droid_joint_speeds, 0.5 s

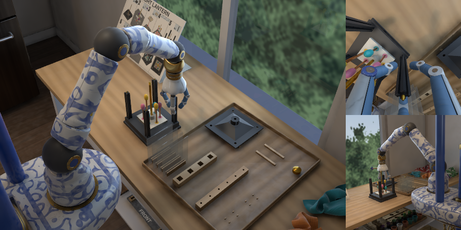R joints -10 35 4 93 -4 52 90, 547 108 113, 0 -1 -100, 26 -96 1, 32, tips 0 -24 147, 21 12 147, -21 12 146. Torso joints 579. Base. Camera -152 -791 1135, 45 58 -68, 79 -61 0

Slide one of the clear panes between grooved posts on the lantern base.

[0.16, -0.29, 0.14, -0.08, -0.03, 0.39, -0.31, 0.85, 0.000, 0.007, 0.000, -0.008, -0.004, 0.000, 0.008, -0.003, 0.000, -0.001, 0.000, 0.000, 0.000]
